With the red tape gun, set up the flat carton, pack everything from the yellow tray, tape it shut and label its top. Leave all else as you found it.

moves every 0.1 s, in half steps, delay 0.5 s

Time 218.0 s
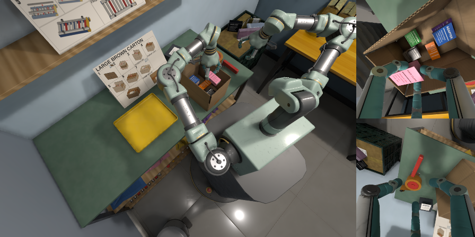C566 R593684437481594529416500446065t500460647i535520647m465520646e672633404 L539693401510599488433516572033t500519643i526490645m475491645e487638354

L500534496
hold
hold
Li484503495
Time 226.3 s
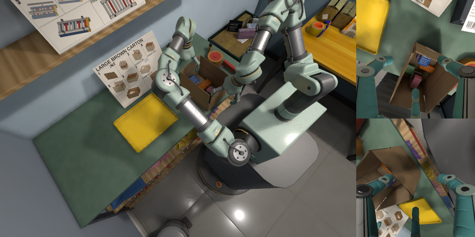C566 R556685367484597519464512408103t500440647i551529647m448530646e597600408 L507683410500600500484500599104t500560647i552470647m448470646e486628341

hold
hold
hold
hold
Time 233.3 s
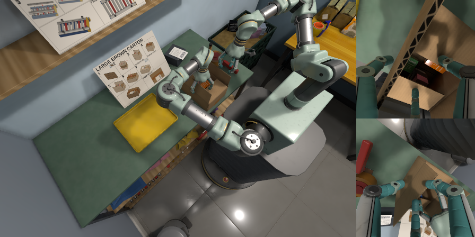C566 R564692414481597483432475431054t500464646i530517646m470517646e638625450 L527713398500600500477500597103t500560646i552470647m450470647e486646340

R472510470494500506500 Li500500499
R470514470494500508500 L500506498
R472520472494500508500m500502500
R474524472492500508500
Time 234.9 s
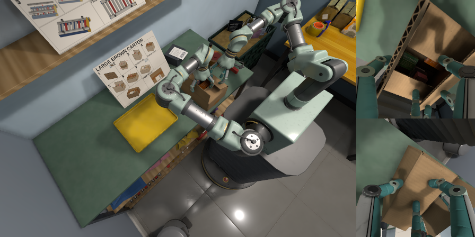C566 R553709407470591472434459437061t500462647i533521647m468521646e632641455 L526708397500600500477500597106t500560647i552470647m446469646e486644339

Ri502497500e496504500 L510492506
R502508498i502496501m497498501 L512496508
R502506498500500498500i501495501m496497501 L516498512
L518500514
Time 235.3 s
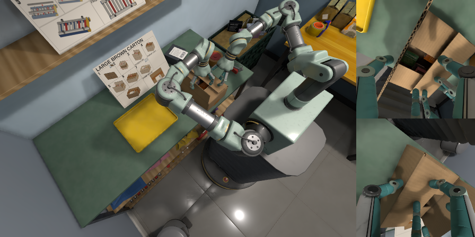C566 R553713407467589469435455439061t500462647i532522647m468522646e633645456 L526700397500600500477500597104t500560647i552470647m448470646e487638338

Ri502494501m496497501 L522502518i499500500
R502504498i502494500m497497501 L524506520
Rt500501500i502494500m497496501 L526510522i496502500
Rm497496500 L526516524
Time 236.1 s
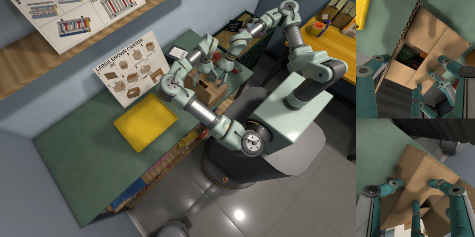C566 R552714407466589468436453439061t500461647i533521647m467521647e633646457 L530699401500600500477500597108t500560647i557467646m448470646e490637342

Rm499496500 L516538514i483510503
Ri502493499 L512540510i484509503
L508538506i486508502
Rt500502500i501494500 L506536502
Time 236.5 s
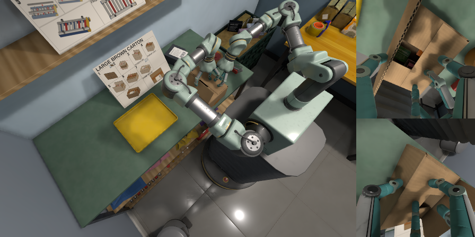C566 R552714406466589468436453439062t500461647i533520647m466520647e633646457 L533701404499600499477500597111t500560647i561465645m448470646e493638347

Rm500496499 L502532500
L500526498i493505501
L500520498i495504501
Ri500494500 L500514498i496503501
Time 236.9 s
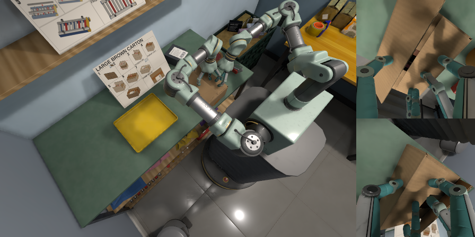C566 R552714407466588468436453439062t500462646i534519646m466520647e633646457 L536706406499600499477501597103t500560647i551470646m448470646e495641350

Rt500502500m501496500 L500510498i498502501
Li499502501
Li500501501
Ri499494500 Li501501500
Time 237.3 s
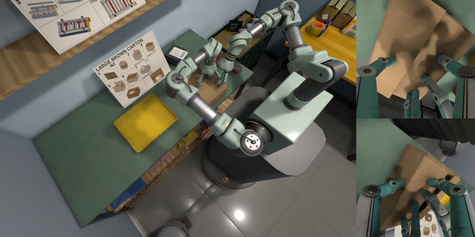C566 R552714407466588468436453439061t500462647i534519646m466519646e633646457 L536710407499600499477501597100t500560647i547472647m448470646e495644351

Li502500500
Rm502497500 Li503500500
Li504500500
Li505499500
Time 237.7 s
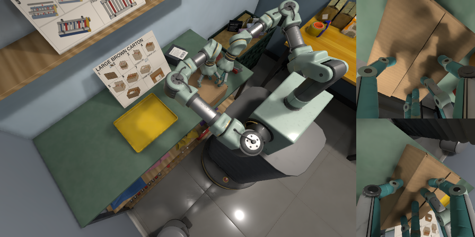C566 R552714407466588468436453439061t500462647i534519646m466519646e633646457 L536711407499600499477500597100t500560647i546472647m448470646e494645351

R504502500t500502499i498494500 Li506499500
R512492506m503497500 Li507498500
R524478518 Li507498500
R540462534 Li507498500
R556452550t500499501m500500499 Li507498500
R572446566502498500500i500503500m499502500 Lm500500501
R580448576502492502500i501505500
R570462572506470504500t500499500i501505500
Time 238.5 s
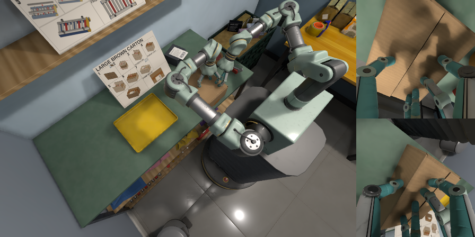C566 R553713407466588468436453439059t500463646i533519647m467519647e634646457 L536711407499600500477500597102t500560647i548472647m448470646e494645351

R550478560510446506500m499501500 Li503499500
R530496546514426508500e506498498
R516506536516416508500
R510510532516412510500
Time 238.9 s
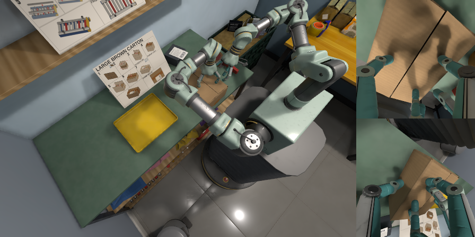C566 R560708414466589469435454439056t500463647i532514647m468517646e645644457 L536711407500600500477500597105t500560647i553470647m448470646e494645351

R508512530516410510500 Li501499501
R506512530516410510500
R506512530516410512500
R506512528516410512500 Li500499500
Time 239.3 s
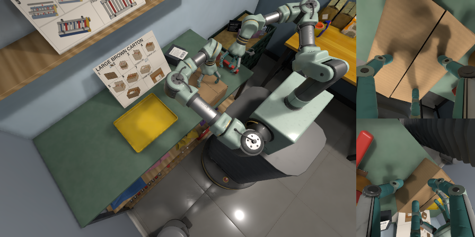C566 R570703424471589466451455425059t500462647i533519647m467518647e656645456 L536711407500600499477500597105t500560647i554470646m449470647e494645351

R508512528516410512500
R508512528516410510500
R508512528518410510500e460478496 Li499500500
R506512528518410510500
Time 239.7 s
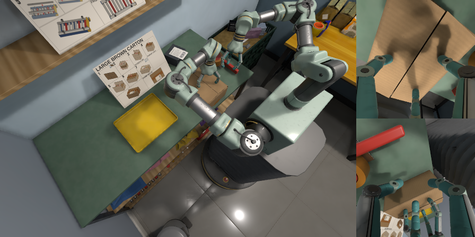C566 R572706429483591462493461408060t500462647i533519647m467519647e651644456 L536711407500600499477501597105t500560647i554470647m448470647e494645351

R508512528518412510500
R508512528516412510500
R508512528516412512500 Li498500501
R508512528516410512500
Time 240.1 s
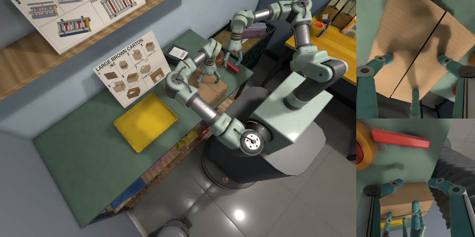C566 R573708434495593464538469413060t500462647i533519647m467519647e646643456 L536711407500600499477501597106t500560647i554470647m448470647e494645351

R508512528516410512500
R510514528516410510500
R510514528516412510500 Li497500501
R510512526516412510500 Lm501500501
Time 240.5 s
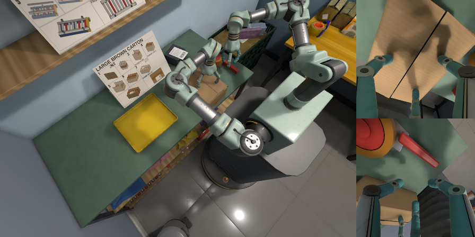C566 R574710439504596473576479438060t500462647i533519647m467519647e641640455 L536711407500600499477500597106t500560647i553470646m447470647e494645351

R510512526516412510500
R510512526518410510500
R510512526516414510500 Li497500500
R508508520512436508500 Li496501500
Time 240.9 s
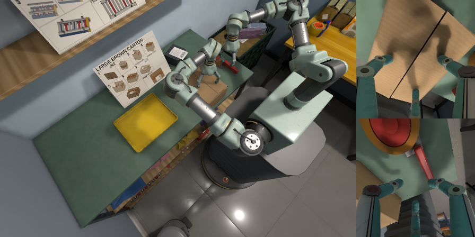C566 R576713444508598484597488478060t500462647i533519647m467519647e639638455 L536711407500600499477501597106t500560647i553470647m447470647e494645351

Lm502500500
hold
R500498498
Li495501501
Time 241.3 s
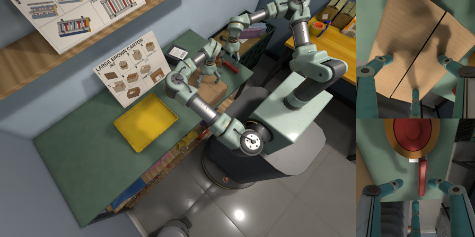C566 R577715449507600496597494524060t500462647i533519647m467519647e641637455 L536711407500600499477501597105t500560647i553470647m447470647e494645351

hold
Rt500511500i504503500m489507500
Rm479512501
Rt500510500m483510501 Li494501501
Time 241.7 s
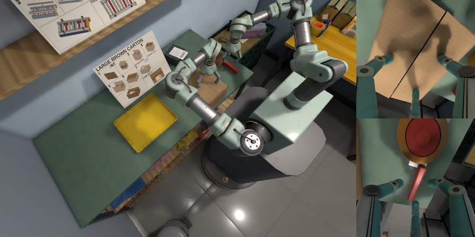C566 R578716452504600503587495549060t500462647i533519647m467519647e643637455 L536711407500600499477501597106t500560647i553470646m447470647e494645351

Ri502501500m487507501 Lm503500501
Rm491505501
Rm492505500
Rm492505500
Rm492505500 Li493501501
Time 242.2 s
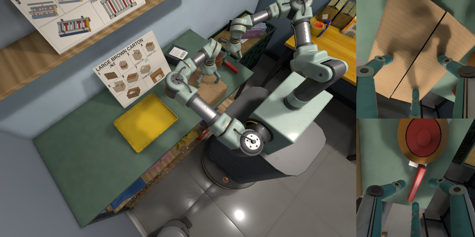C566 R578716452504600503587495550063t500470647i535521647m459524647e643637455 L536711407500600499477501597106t500560647i553470646m447470646e494645351

Rm493504500 Li493502501
Rm493504499 Lm504500500
Rm493504498
hold
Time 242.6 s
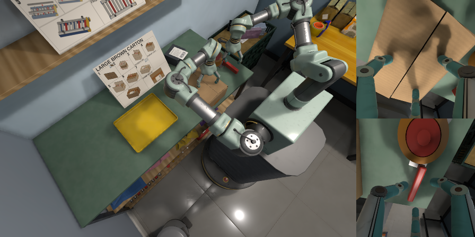C566 R578716452504600503587495549073t500474647i537521647m443532649e643637455 L536711407500600499477500597106t500560647i553470646m447470647e494645351

hold
R506524502500498500500 Li492502502
R510550506500496500500e498526508
R512568508e496534510
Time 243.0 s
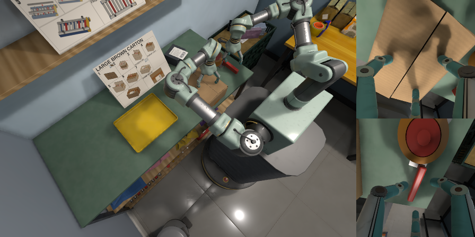C566 R578716452504600503587495549080t500474647i537522647m434538648e643637455 L536711407500600499477501597105t500560647i553470646m447470647e494645351

R510570506 Li492502501m505500501
R504564502
R502558498 Li496501500m505501501
R494544492 Lt500496500i494503500m508504501
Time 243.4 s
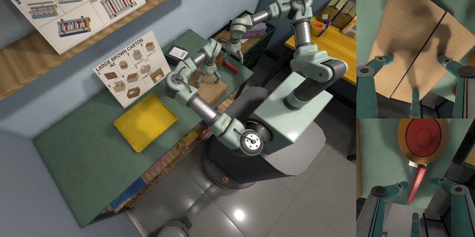C566 R578717452504600503587495550084t500474647i537521647m429541647e643637455 L536711407500600499477500597105t500560647i553470646m447470646e494645351

R490530488 Lt500492500i490505500m512507500
Lt500491500i488506500m513507500
Lt500494500i489505500m510506500
Lt500499500i492504501m504502501
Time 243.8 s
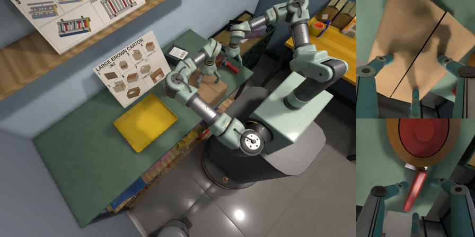C566 R580727453504600503586495551084t500474647i537521647m429541646e643642456 L536711407500600499477500597105t500560647i553470647m447470646e494645351

Lt500503500i495502501m500499501
Rm500499501 Lt500504500i497501501m498498501
Lt500507500i502498500m492495500
Rm501498502 Lm491495500
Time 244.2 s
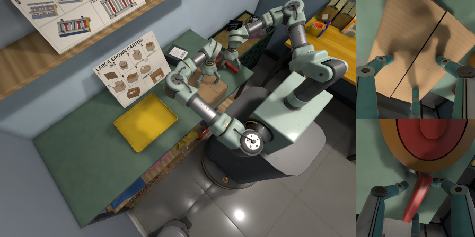C566 R579734453504600503586495551084t500474647i537521647m429541646e640646457 L536711407500600499477501597096t500554647i552471647m453473646e494645351

Rt500514501m500499500 Li503499500m490494500
Rt500524493m500500499 Lm491495499
Rt500531483 Li503499500
Rt500531476m501500500
Rt500528474
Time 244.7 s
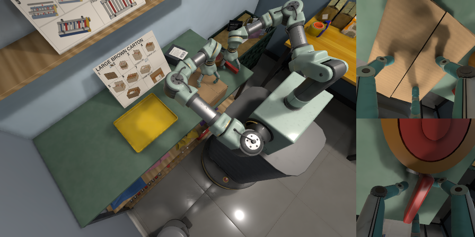C566 R579734452504600503586495551085t500474647i537521647m428542646e640646457 L536711407500600499477501597096t500556647i550471647m455473647e494645351

Rt500525472i500494500m501495502 Lm499500500
Rt500523471i500484499m501489503 Li503499500
Rt500522470i497479498m503483504 Lm500501501
Rt500521469i492477497m505478505 Lm501501501
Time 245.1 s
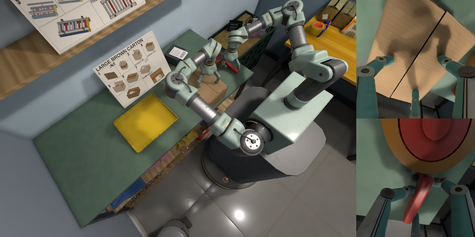C566 R579734452504600503586495551072t500493642i537522647m429542646e640646457 L536711407500600500477500597105t500560647i551470646m446469646e494645351

Ri488475496 Li503499501m502502501
hold
Lm503502501
L498508494t500499499
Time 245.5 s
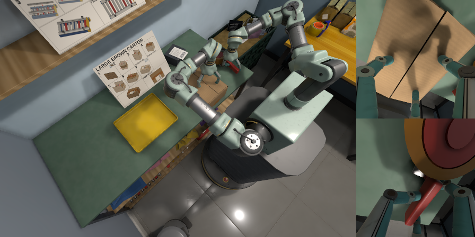C566 R579734452504600503586495551079t500505632i537533646m427547644e640646457 L536711407499600500477500597107t500560647i551470646m444468646e494645351

Li503499500m504503500
hold
Lm505503500
Lt500500501m505504501
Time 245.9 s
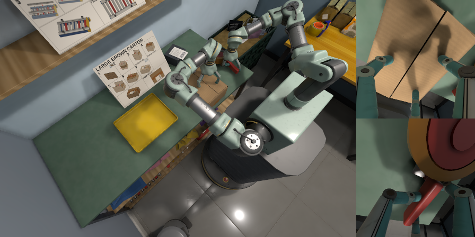C566 R579734452504600503586495551076t500505631i535533645m426543645e640646457 L536711407500600500477500597107t500561647i552470647m445468646e494645351

R498494496 Lm506504501
hold
Lt500501500i502498500m506504501
R498494498 Lm507504501
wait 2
Li501498500m508504501
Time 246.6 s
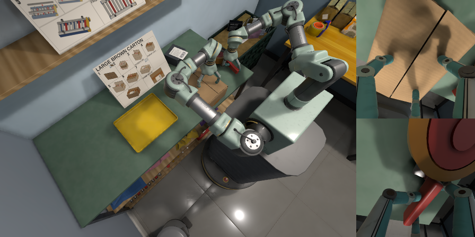C566 R579734452504600503586495551076t500505631i535533645m426543645e640646457 L536711407500600500477500597106t500560647i553471647m446469646e494645351

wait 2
Lm508504501
Lt500499500i500498500
Lm508504501
hold
Li500498501m508504501
Lm508504501
Li499498501
R500482498 L496502494
R500456498 L496490494
R498430496 L498478494
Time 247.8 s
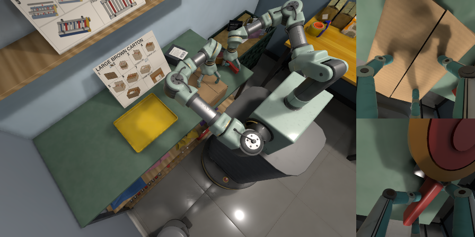C566 R578734452504600503586495551076t500505631i535534645m426542645e640646457 L536711407500600499477501597104t500560647i553470647m448470647e494645351

R492408494 L502468492i499498500
R480394490496502502500 L512470482m505502501
R460386486484510506500 L530476464502502500500m504500500
R436378482470516508500 L544486452i497500500m502498500
R418374476458522512500 L548496446m500497500
R404370472452524514500 L540508456500502500500i497501500m498496500
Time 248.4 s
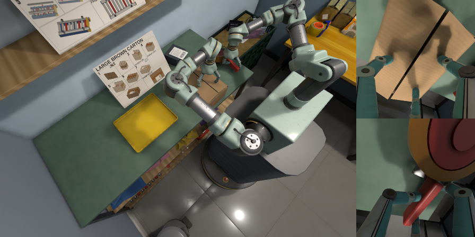C566 R578728452504600502586495551076t500505631i535534645m426542645e641644456 L536709407500600499477501597103t500560647i553469647m451472647e494644351

R396368470450526514500 L526516470m497496500
R394368470448526514500 L514524482i497501500m496496499
R394368468448526514500 L506530490m496496499
R396370468446528514500 L502534494i496501500m496496499
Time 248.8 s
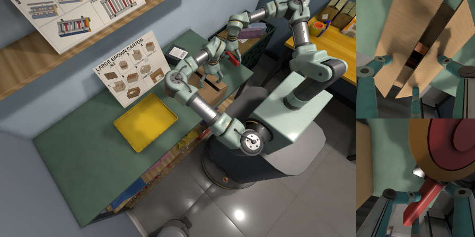C566 R572712451502600492589501546076t500505631i535534645m426542645e640637455 L540705402500600500477500597101t500560647i553468647m454474647e494641350

R398370466444530516500 L500536494i497500501
R402374466440532516500 L500532494m497497500
R406376464434534518500 Lt500501500
R410380464430536518500 Lm496498501
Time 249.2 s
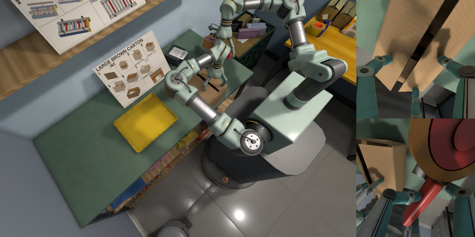C566 R556693446494594466593518531076t500505631i535534645m426542645e631634453 L544707398500600500478500598102t500560647i553470646m451472647e494642350

R412380462426538518500 Li500498501m495498501
R412382462426538518500e462534496 Li501498501
R412382460424538518500e470538500 L502510496
R414390462424538518500e484544504 Li502497500m494498500
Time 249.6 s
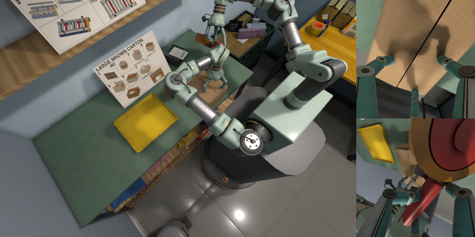C566 R540673440480578441595531508076t500505631i535534645m426541645e620634451 L544711398500600499478501598101t500559647i550471646m450470646e494645351

R420404462424538518500e498556512
R430440470434534516500e504560514 Li502497500m493498500
R446490482454524510500e496560510 Li503496500m493499500
R460542494474514504500
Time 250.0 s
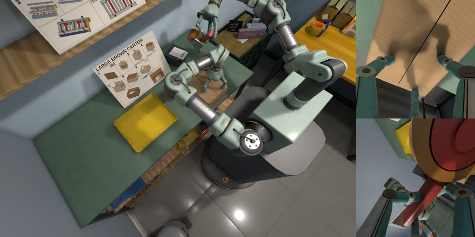C566 R526655435460548422590536476076t500505631i535534645m426541645e612638450 L544712398500600499478501598101t500560647i550471647m450470647e494645351

R472586504488506500500 Lm493499500
R478610510492502496500 Li503496501m493499500
R480622514490502492500 Lm493499500
R484616514488500488500 Li504495500
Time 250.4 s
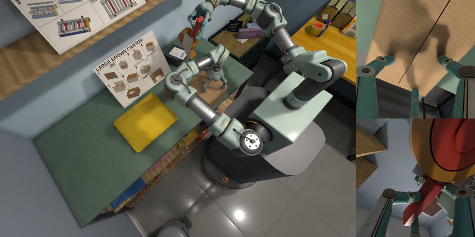C566 R513641429443513419580529448076t500505631i535534645m426541645e611645451 L545712398500600499479501598102t500560647i550471647m450469647e494645351

R488600510488500488500 Li504495500
R492572506490500488500 L498510494
R496542500 Li504495500m496500500
hold
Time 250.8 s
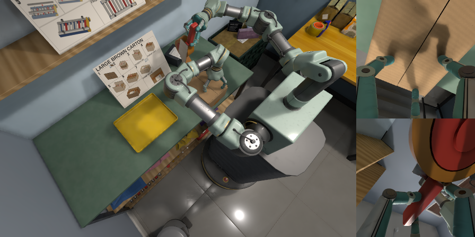C566 R508653431440505421578523442076t500505631i535534645m426541645e610655452 L545712398500600499479501598104t500560647i551471647m448469647e494645351

Li505495500
Lm497500500
Lm498501500
hold
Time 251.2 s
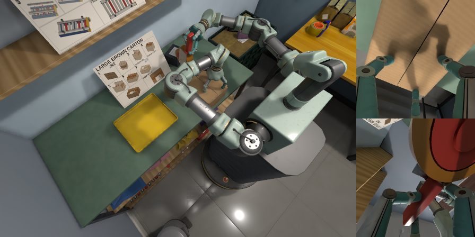C566 R506668433440504420579514441076t500505631i535534645m426541645e607665452 L545712398500600499479501598105t500560647i551471647m446469647e494645351

Lm499501500
hold
R502496494
Lm500501501
hold
Li505495499
Lm501501501
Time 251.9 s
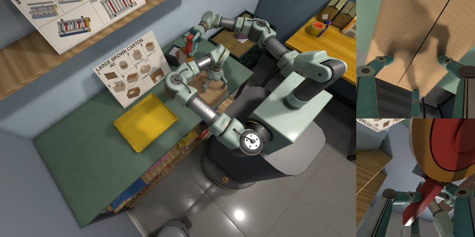C566 R506670433440504420579513441076t500505631i535534645m426541645e606666451 L545712398500600499479501598106t500560647i552470647m446469646e494645351

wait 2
R502500492492500494500 Li502498500
R502502490484500486500 Lt500499500i501499500m502501500
R502506488476498480500
R502506488474498478500 Li500500501
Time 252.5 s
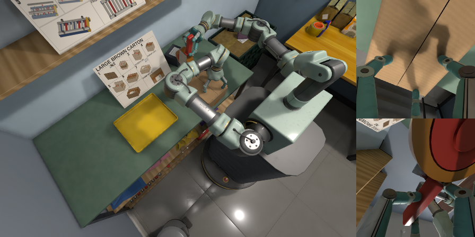C566 R506670433440504420579513441076t500505631i535534645m426541645e606666451 L545712398500600499479501598107t500560647i554468646m446470647e494645351

R502504488478498482500i502488501 Li499500501m503502501
Ri502482501m502478504 Li499501501
Ri499480502m500476504 Li498501501
Rt500522471i496479501m498474504 Li498502501m504502501
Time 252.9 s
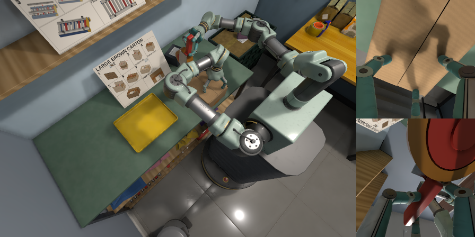C566 R506670433440503420580509440075t500504631i536532645m427544645e606667451 L545712398500600499478501598108t500560646i555468646m446470646e494645351

R504496490i494477500
Ri490475497 Li497502501m505502501
R504494490492500492500 Li497503501
R504488492 Li496503501
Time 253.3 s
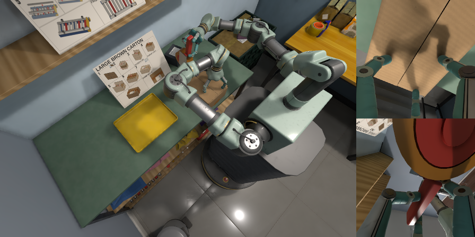C566 R506671432440500420580500440075t500504630i539528646m431550645e606668451 L545712398500600499478501598108t500560646i554468646m446469646e494645351

R504480490490500492500 Lm506502501
R506472490 Li495503501
R506468488 Li495504501
R508464488492500492500 Li494504501m507502501
R508462486
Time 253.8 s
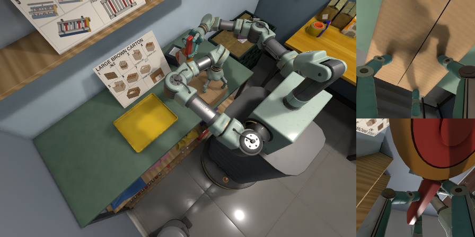C566 R506671432440500420580499440074t500503631i539526648m431550645e606668451 L545712398500600499478501598108t500560646i554468646m446470646e494645351

R508462486494500494500 Li493505501
R508464486 Lm508502501
R506466488496500496500
R506466490498500496500 Li492505501
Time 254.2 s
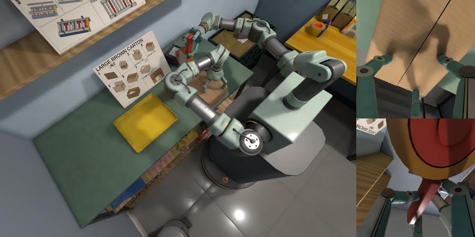C566 R506668432440499420580498440073t500503631i539525648m431550645e607667452 L545712398500600499478501598107t500560646i554468646m446470646e494645351

R504466490498500498500 Li492506501m509502501
R504468490500500498500 Lt500498500i491506501
R502480492i498495498
R502486494498500498500i500492497 Li491505501m509502501
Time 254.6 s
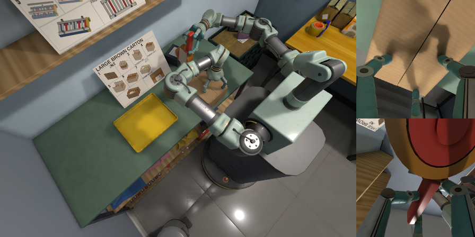C566 R507663431440500420580499440073t500502631i540524649m431550645e608665452 L545712398500600499478501598107t500560646i554469646m446470646e494645351

Ri503485497m504482504 Lt500499501i491505501
Ri499481497m507485504
Rt500518476i490476498m509486505 Lt500500501
Rt500518477m511485505 Li492504501m508501501
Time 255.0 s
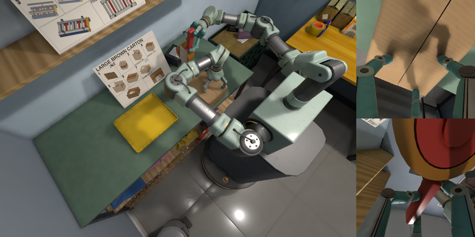C566 R507659430440500420580501440074t500503631i538527648m429546645e609662452 L545712398500600499478501598105t500560646i554470646m447470646e494645351

Lt500501500
R504496492500500504500
R506498488502498508500 Li493503501
R510498484502498512500e506508500 Lt500501499
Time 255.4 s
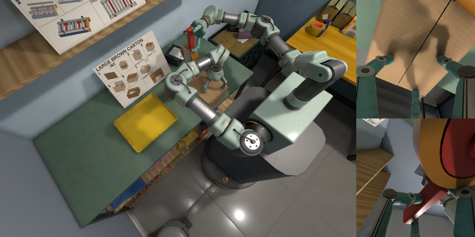C566 R508658430440500420580500440082t500508627i540537644m425541645e609662452 L545712398500600499478501598103t500559647i552471647m448470647e494645351

R510500484502500512500 Lm507501501
R510500484502500514500
R510500484502500514500 Li493503501m506501501
R510500482502498514500 Li494502501
R510498482502498514500
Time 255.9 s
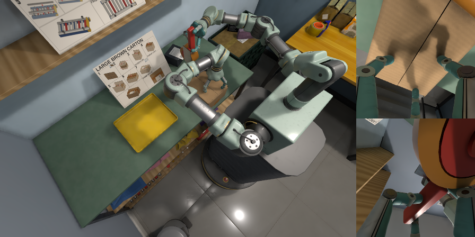C566 R508658429440498420580502440081t500507627i540537644m427541645e609662453 L545712398500600499478501598102t500559647i551471647m449470647e494645351

hold
R504500490502500506500
R502500494 Lm505501500
hold
